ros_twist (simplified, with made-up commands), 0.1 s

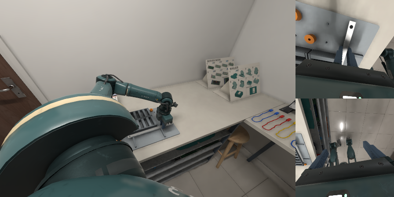R 398 -124 313, 0 0 -100, 0 -100 0, 110. L 399 345 28, 0 0 -100, -26 -96 0, 14. Base. Head 54 36. Camera 81 71 538, 48 65 -59, 81 -59 0

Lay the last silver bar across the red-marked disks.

right_twist: {linear: {x: 0.000, y: 0.000, z: 0.000}, angular: {x: 0.00, y: 0.00, z: 0.00}}
right_gripper: {position: 0.110}
left_twist: {linear: {x: 0.000, y: -0.001, z: 0.088}, angular: {x: 0.00, y: 0.00, z: 0.00}}
left_gripper: {position: 0.000}
cmd_vel: {linear: {x: 0.000, y: 0.000}, angular: {z: 0.00}}
head: {pan: 0.00, tilt: 0.00}
